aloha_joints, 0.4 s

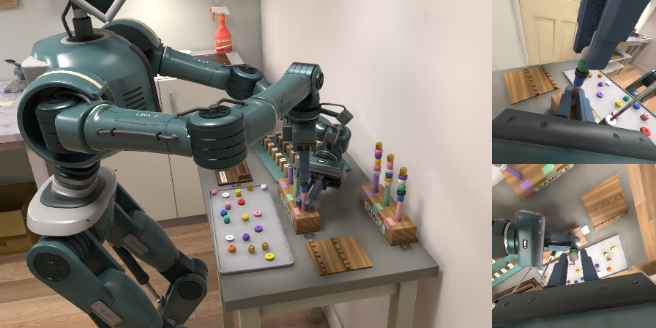R joints 93 27 -91 91 -87 90 -113, 484 -89 946, 0 0 -100, -5 -100 0, 25. L joints 72 7 -97 43 -22 74 -105, 485 -88 865, -44 -83 -34, -88 47 0, 11. Torso joints 363. Base. Camera 423 -1051 1478, -6 88 -47, 100 4 -6
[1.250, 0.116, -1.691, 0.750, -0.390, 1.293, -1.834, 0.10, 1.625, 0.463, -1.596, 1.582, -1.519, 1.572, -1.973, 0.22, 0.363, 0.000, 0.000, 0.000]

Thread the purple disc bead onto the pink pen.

[1.250, 0.116, -1.691, 0.750, -0.390, 1.293, -1.834, 0.00, 1.622, 0.491, -1.597, 1.662, -1.523, 1.568, -1.921, 0.25, 0.363, 0.000, 0.000, 0.000]
